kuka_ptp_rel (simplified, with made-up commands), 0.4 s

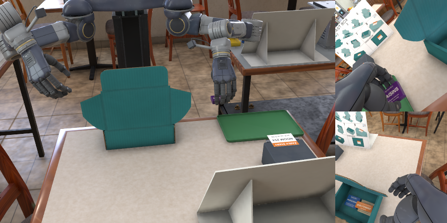R joints 41 95 -57 58 100 -95 38, 573 -194 1010, -36 57 -74, 91 6 -41, 54, tips 15 12 124, 21 81 125, 4 81 125, -12 82 122, -27 84 109. L joints 72 84 -76 108 71 -73 31, 492 288 869, 0 0 -100, -100 10 0, 35, tips 14 -18 124, 21 -68 126, 4 -68 125, -12 -67 122, -28 -65 109. Torso joints 412. Base. Camera 1527 30 1428, -86 7 -50, 10 99 -4

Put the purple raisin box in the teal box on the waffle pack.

R: PTP_REL {A1 -0.05, A2 0.15, A3 0.05, A4 -0.12, A5 0.05, A6 -0.10, A7 0.02}
R: GRIP(53.4)
L: PTP_REL {A1 -15.92, A2 4.27, A3 -1.58, A4 2.89, A5 -6.46, A6 -6.75, A7 22.46}
L: GRIP(20.2)
SET_torso({t1 -1.1})
